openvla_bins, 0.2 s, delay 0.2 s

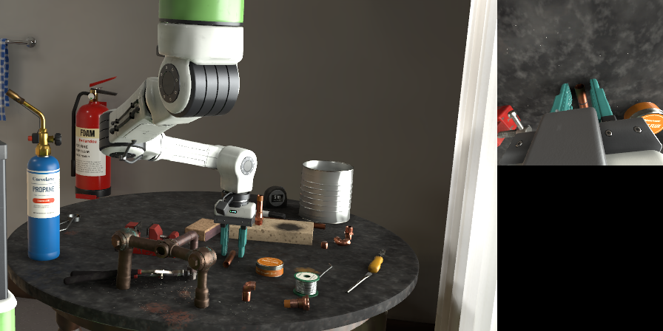R -39 212 1804, -6 98 21, 98 9 -15, 32. Camera 1349, 5 -98 -21

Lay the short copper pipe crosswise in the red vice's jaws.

128 128 128 128 128 128 0
